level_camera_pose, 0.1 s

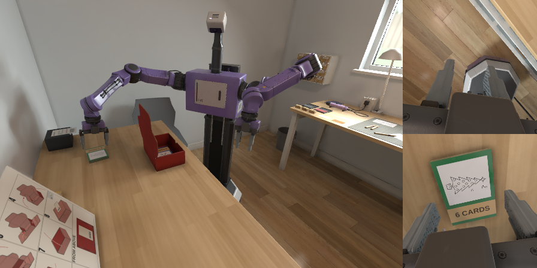R -518 515 861, -9 99 -6, -82 -11 -57, 94. L 200 433 742, -7 98 -16, -91 0 42, 44. Base. Camera 579, 2 45 89, 100 -3 0
R371629465491599494418489443094 L550608435493598484409500542044 B500500500

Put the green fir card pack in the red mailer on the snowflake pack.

R371637466486599490420483443094
